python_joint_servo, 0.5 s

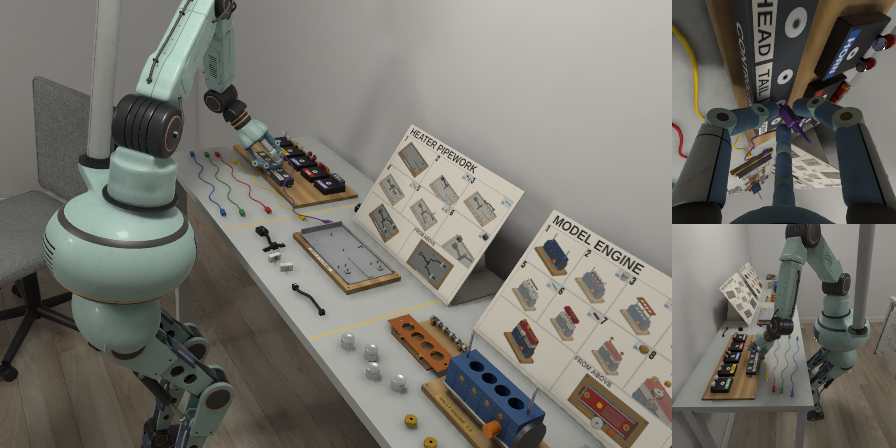R joints -48 38 114 -77 51 143, 405 238 53, 55 -40 -73, 66 -33 67, 20, tips 0 -15 145, 17 9 146, -17 10 146. Torso joints 258. Base. Camera -364 -1293 807, 48 73 -48, 86 -50 9
arm.servo_j([-0.841, 0.667, 1.993, -1.340, 0.889, 2.500])
arm.gripper.move(0.020)
arm.move_thumb(0.000, -0.015, 0.145)
arm.move_index(0.017, 0.009, 0.146)
arm.move_middle(-0.017, 0.010, 0.146)
torso.move(0.258)
base.move(0.000, 0.000, 0.000)

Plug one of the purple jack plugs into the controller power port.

arm.servo_j([-0.766, 0.568, 1.982, -1.131, 0.744, 2.219])
arm.gripper.move(0.023)
arm.move_thumb(0.000, -0.020, 0.147)
arm.move_middle(-0.016, 0.009, 0.147)
